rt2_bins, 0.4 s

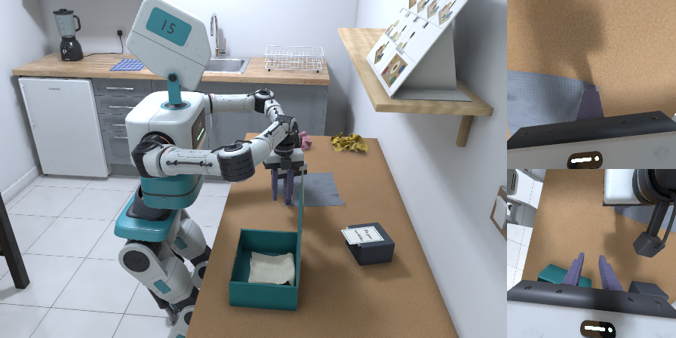R 441 -91 935, 0 0 -100, 96 27 -1, 36. L 463 68 815, 0 0 -100, -91 -42 0, 0. Base. Camera 458 -1298 1673, -8 88 -47, 100 10 0

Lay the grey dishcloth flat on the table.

0 129 128 127 128 128 126 183 127 123 128 128 129 127 255 128 128 128
